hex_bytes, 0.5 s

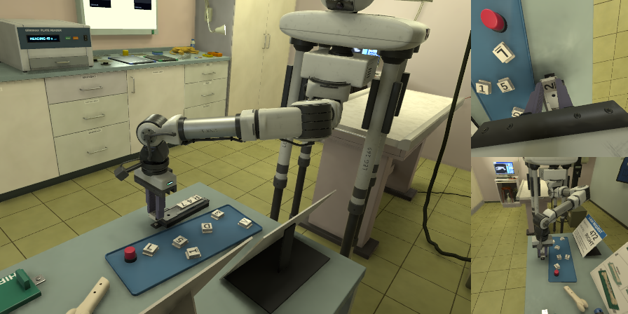R -171 503 739, -1 100 1, -77 -1 63, 25. Camera 552, 3 41 91, 100 -8 0

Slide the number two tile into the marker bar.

7CE80985B7F880981DD43
